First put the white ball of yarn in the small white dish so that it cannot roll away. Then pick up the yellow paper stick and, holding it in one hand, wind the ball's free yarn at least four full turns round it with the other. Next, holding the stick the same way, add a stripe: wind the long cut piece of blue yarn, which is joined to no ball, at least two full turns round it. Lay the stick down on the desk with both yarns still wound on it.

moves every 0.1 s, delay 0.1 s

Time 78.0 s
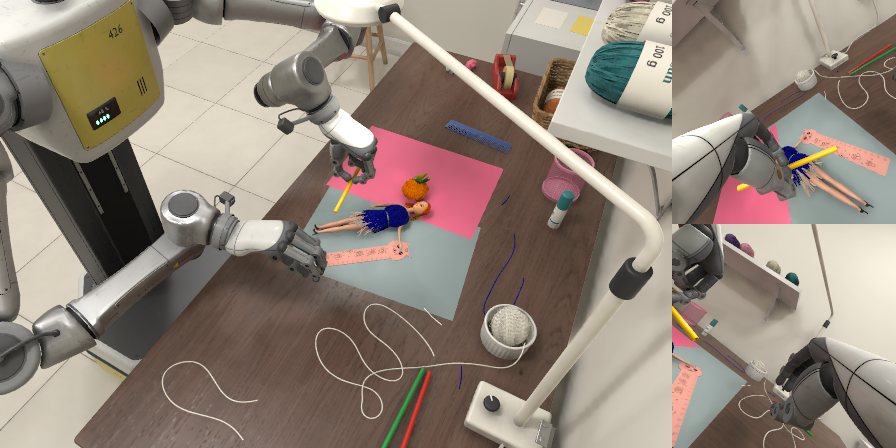C549 R489680380565574481571433480024t515530634i525571635m507570635r489571632e378671331 L506678430500600500405500532000t518458622i519441624m507452568r489454561e504640524

L481498460499498500500e501488453
L483498465e500484459
L486498473500499500500e499484467
L490499481e499484476
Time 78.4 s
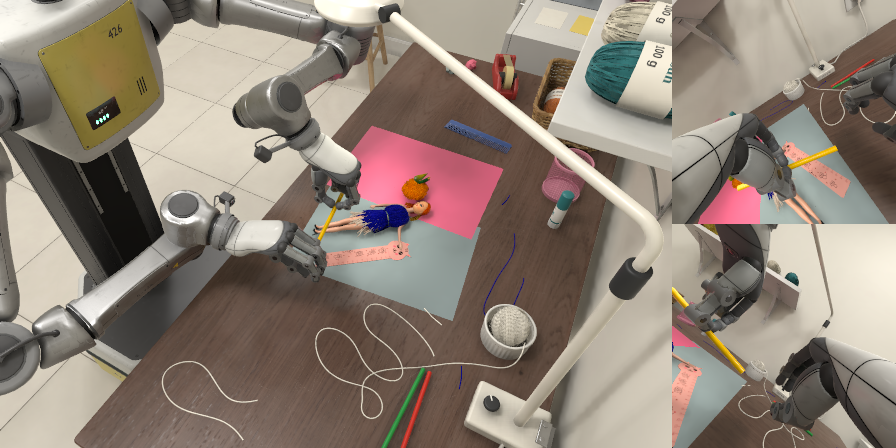C549 R489680380565574481571433480024t515530634i525571635m507570635r489571632e377670331 L498677412501600500404500529000t518458622i519441624m507452568r489454561e504638503

L495498491499499500500e500488489
L498498498
L500499501
hold
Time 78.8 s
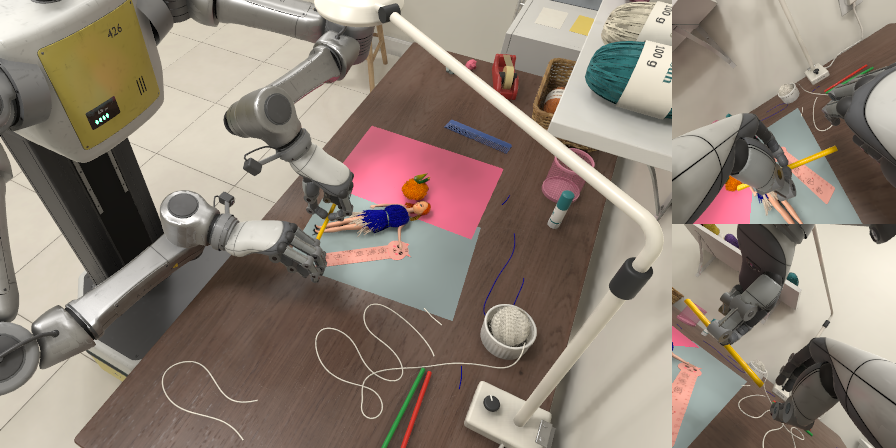C549 R489680380565574481571432480024t515530634i525571635m507570635r489571632e377670331 L496677407501600500404501528000t518458622i519441624m507452568r489454561e504633497

hold
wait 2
L499499502
hold
L500499502
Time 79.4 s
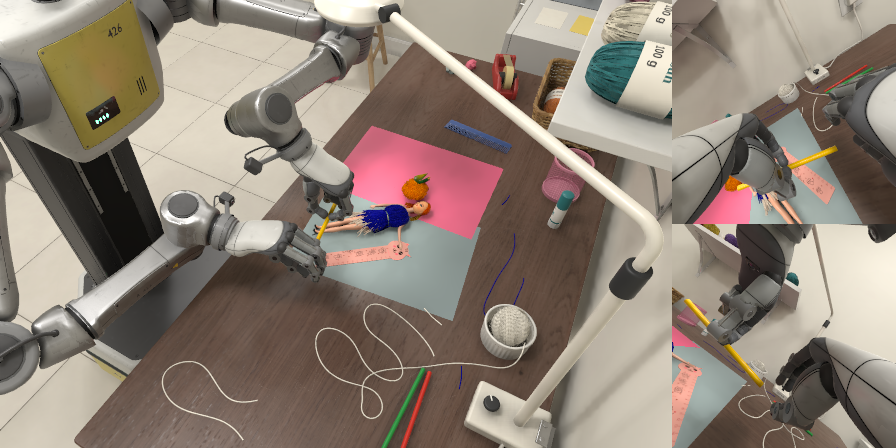C549 R489680380565574481571433480024t515530634i525571635m507570635r489571632e377670331 L496677407500600500404500528000t518458622i519441624m507452568r489454561e504633497

hold
hold
R497499503504502499500
R495500505507505498500
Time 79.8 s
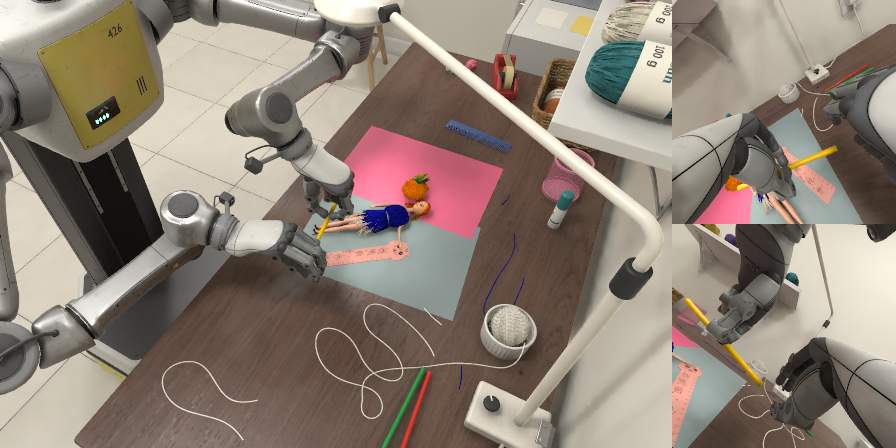C549 R489680380565574482571433480024t515530634i525571635m507570635r489571632e377670331 L496677407500600500404500528000t518458622i519441624m507452568r489454561e504633498

R493502508510507497500
R493501510511507496500
R497500516509506497500
R502497520505504498500e517514516
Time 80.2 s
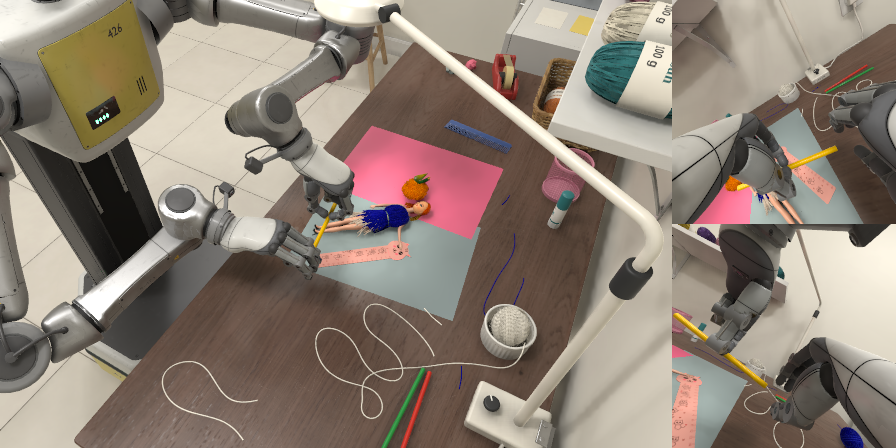C549 R486681383567573487565434463024t515530634i525571635m507570635r489571632e377678336 L496677407500600500404500528000t518458622i519441624m507452568r489454561e504633498

R506496521502502499500e521508514
R507496520e520505512
R506496516
R504496511
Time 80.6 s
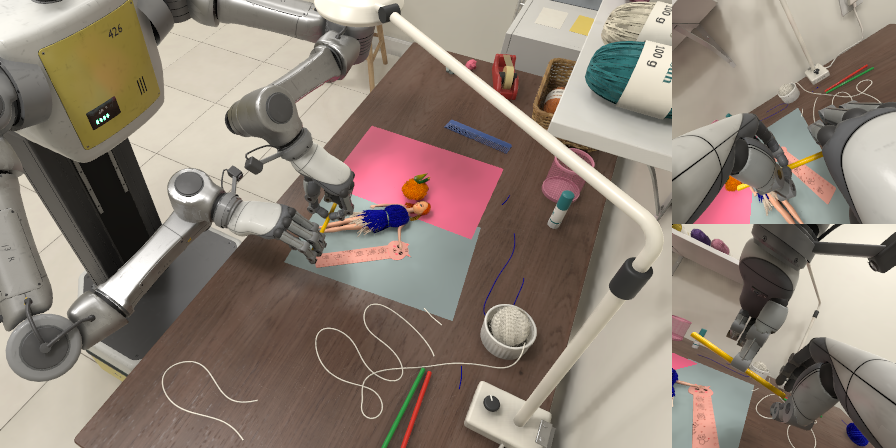C549 R489680392567573487564434459024t515530634i525571635m507570635r489571632e384682342 L496677407500600500404500528000t518458622i519441624m507452568r489454561e504633498

R502498506
R500499502
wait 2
Rt501503500i500498500m500498500r500496500
Rt501505500i500496500m500496500r500494500
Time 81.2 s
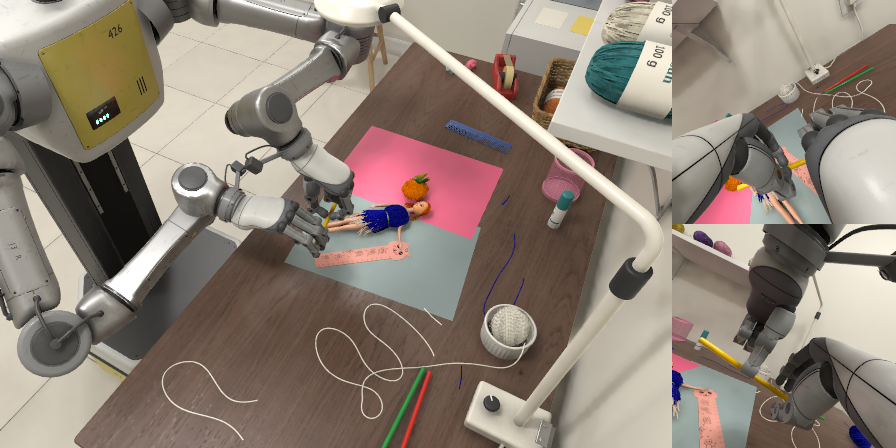C549 R489679394567573487564434459024t515530634i525571635m507570635r489571632e387683344 L496677407500600500404500528000t518458622i519441624m507452568r489454561e504633498

hold
Rt501504500i500496500m500496500r500494500
R499499501t501504500i500496500m500496500r500494500
Rt501504500i500496500m500496500r500494500
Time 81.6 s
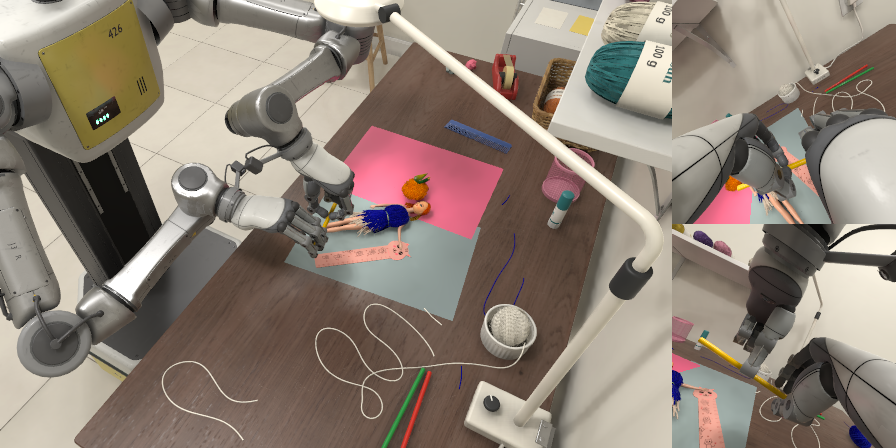C549 R489679394567573487564434459014t516536634i525566635m507565635r489564632e387683344 L496677407500600500404500528000t518458622i519441624m507452568r489454561e504633498

Rt501504500i500496500m500496500r500494500
Rt501504500i500496500m500496500r500495500
Rt501504500i500496500m500496500
Rt500499500i500495500m500501500
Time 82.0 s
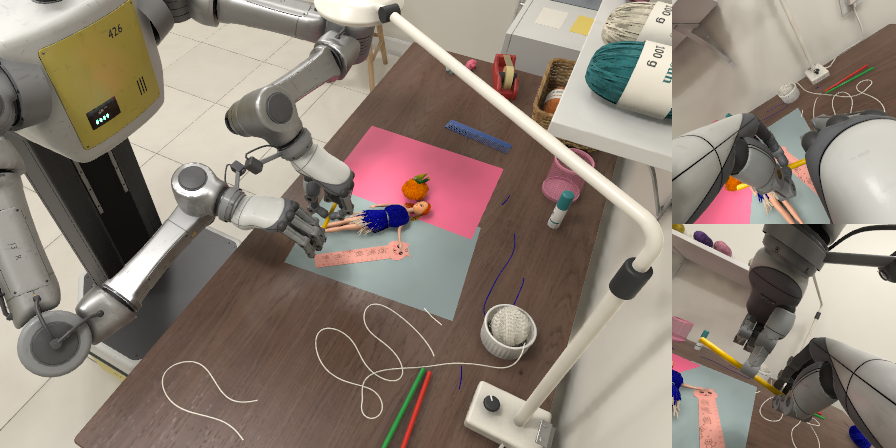C549 R489679394567573487564434459006t517539634i525562635m507562635r489557632e387683344 L496677407500600500404500528000t518458622i519441624m507452568r489454561e504633498

Rt500504499i500499500m500499500
Rt501510497i499496498m499498499
Rt502517494i498494496m499496498
Rt502516494i498492496
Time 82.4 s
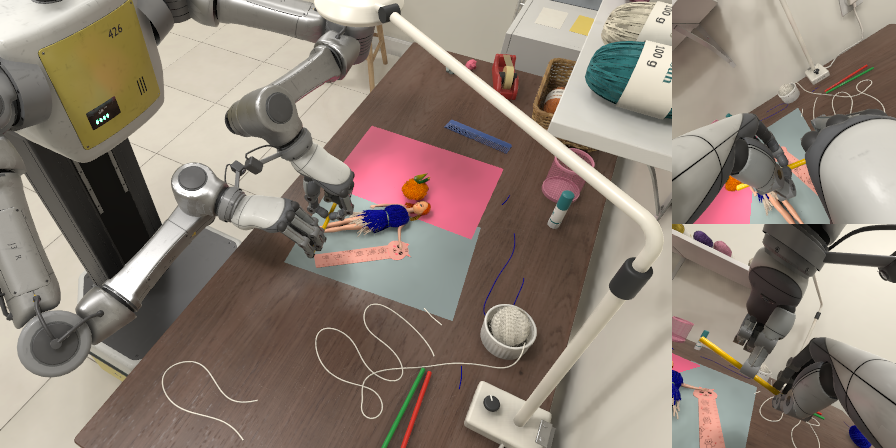C549 R489679394567573487564434459004t517540634i525561636m506561635r489556632e387683344 L496677407500600500404500528000t518458622i519441624m507452568r489454561e504633498

Rt501515495i499491497m500494498
Rt501514495
Rt501514495
Rt501514495m500494497
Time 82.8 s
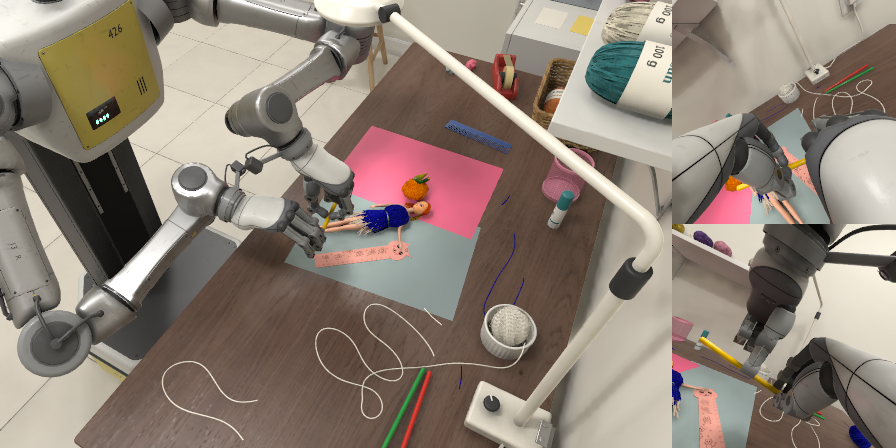C549 R489679394567573487564434459003t517542634i525561635m506561636r489556632e387683344 L496677407500600500404500528000t518458622i519441624m507452568r489454561e504633498

Rt501514495
Rt501514495
Rt501514495
R500499501t501514495
Rt501514495
Rt501514495
Rt501514495
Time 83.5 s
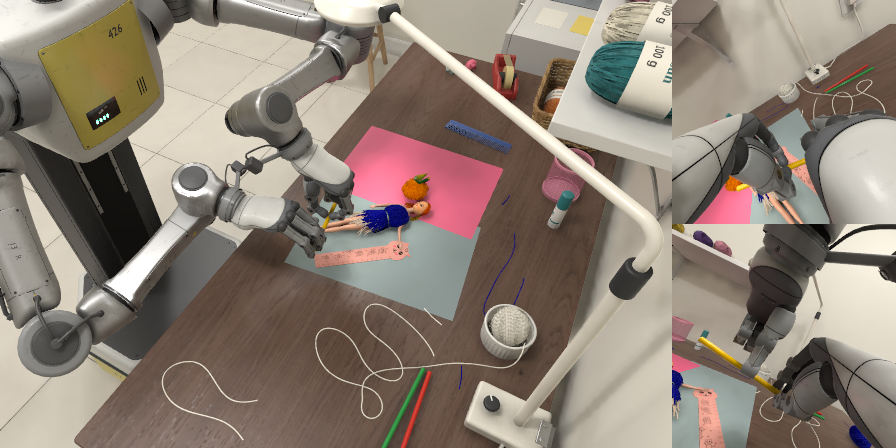C549 R490679394567573487564434459003t517541634i525560635m507561635r489556632e387683344 L496677407500600500404500528000t518458622i519441624m507452568r489454561e504633498

Rt501514495
Rt501514495 Lt501495498i501504498r500499500
Rt501514495 Lt500498499i500501499r500499500
Rt501514495 Lt500501500i500499500r500501500
Rt501514495 Lr500501500
Rt501514495 Lt500501500i500499500
Rt501514495 Lt500502500i500498500
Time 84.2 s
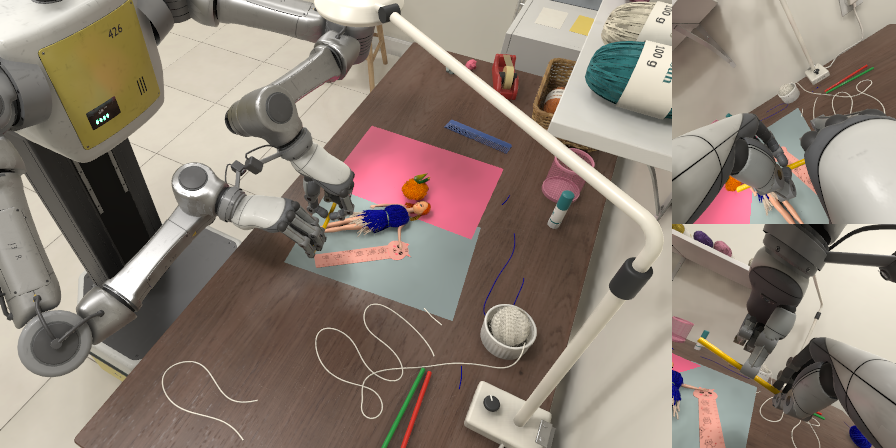C549 R490679394567573487564434459003t517541634i525560635m507561635r489556632e387683344 L496677407500600500404500528000t518459622i519440624m507452568r489454561e504633498

Rt501514495 Lt499504500i499496500m500500501r500500501
Rt501514495 Lt499507500i499494500m500501506r500501505
Rt501514495 Lt499507500i499493500m500502508r500501506
Rt501514495 Lm500502508r500501506
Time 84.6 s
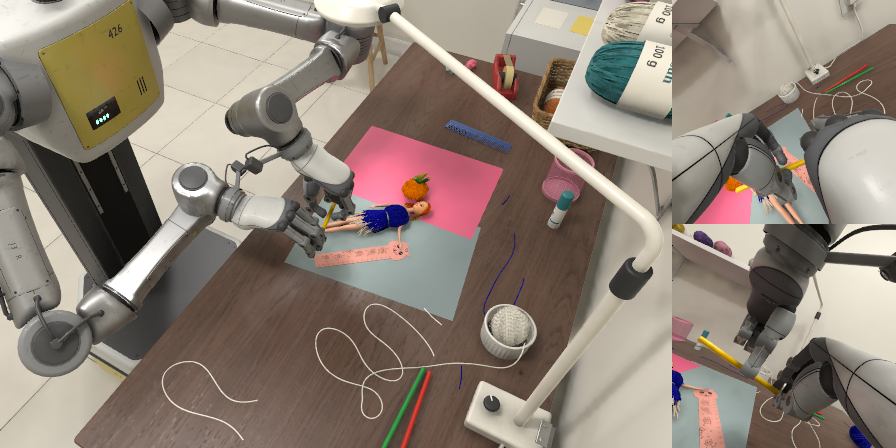C549 R490679394567573487564434459003t517541634i525560635m507561635r489556632e387683344 L496677407500600500404500528002t518462622i519436624m507452569r489455562e504633498

Rt501514495 Lm499500506r500501506
Rt501514495 Lm499499504
Rt501514495 Lm500500502
Rt501514495 Lm500500502r500500501
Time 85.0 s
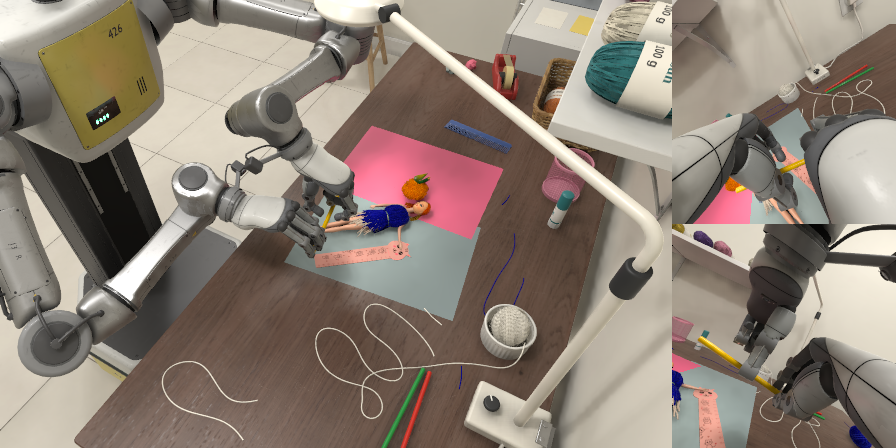C549 R490679394567573487564434459003t517541634i525560635m507561635r489556632e387683344 L496677407500600500404500528009t517467622i518431624m506453578r489456570e504633498

Rt501514495 Li500501500r500500501
Rt501514495 Lm500499501
Rt501514495 L499498501
Rt501514495 L499494501
Rt501514495 L500489501
Rt501514495 L501484501e502481499
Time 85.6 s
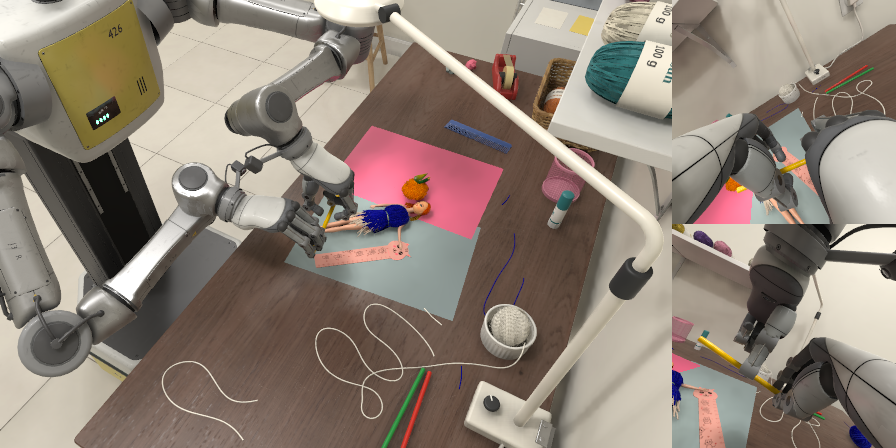C549 R490679394567573487564434459003t517541634i525560635m507561635r489556632e387683344 L496676407500600500404500528009t517467622i518431624m507453580r489456571e504633498

R499500500t501514495 L503482501500501500500e503472501
R496501494t501514495 L512485495500507500500e503477506
R493502486t501514495 L522491489500514500500e502489509
R490502478501499501500t501514495 L526498486500518501500e502500512
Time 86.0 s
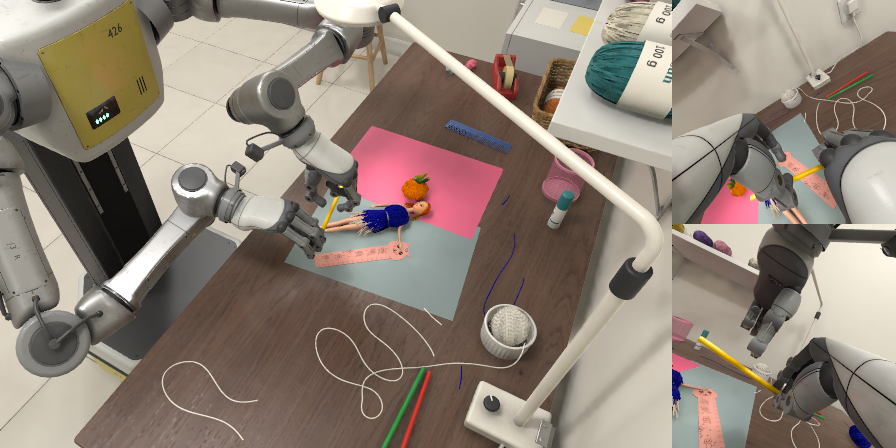C549 R489679393567573487564434459003t517541634i525560635m507561635r489556632e386683344 L498670407501600500405501532009t517467622i518431624m507453580r489456571e505624499

R488502472502497503500t501514495i498491496 L525504486500518501500e501509511
R488501470503495505500t501514495 L525506486500518500500
R489496469503493507500t501514495e470466470 L524505486499518499500
R491495470504491509500t501514495e473459468 L521508486498518499500
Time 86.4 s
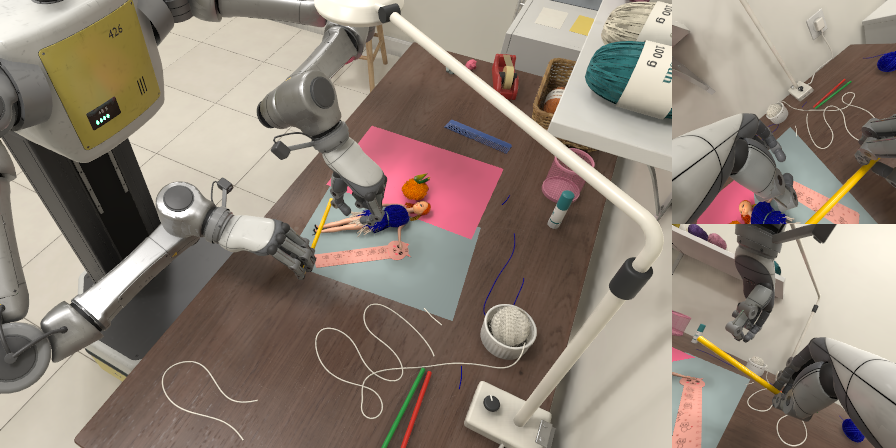C549 R485681382564576492568438460003t517541634i525560635m507561635r489556632e375677334 L510671400499600501417499555009t517467622i518431624m507453580r489456571e506624502

R493493471505490510500t501514495e475453469 L517509486498518499500
R493493472506489511500t501514495e477451474 L513511486498518499500
R493491473505489511500t500514495e479450478 L511511486498518499500
R493492476505490510500t500514495i498492497e482451482 L510511486498518500500
